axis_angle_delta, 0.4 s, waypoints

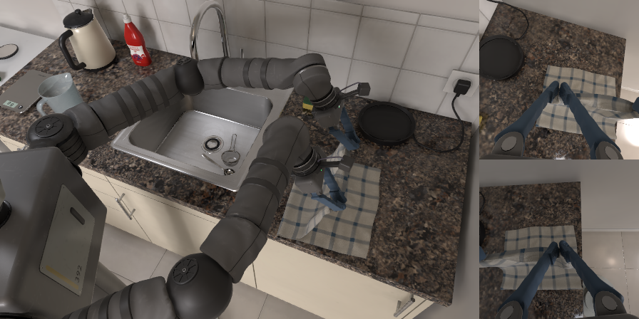R 687 82 1064, 50 -18 -84, -34 -94 0, 2. L 767 256 1065, 49 -20 -85, -39 -92 -1, 2. Camera 481 -324 1824, -2 60 -80, 99 -8 -8

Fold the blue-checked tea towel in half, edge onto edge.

right position: -10.7 4.8 7.0; rotation: 0.19 0.97 -0.16 2.3; gripper: 0.4
left position: -10.7 4.8 7.0; rotation: 0.26 0.96 0.00 1.5; gripper: 0.4
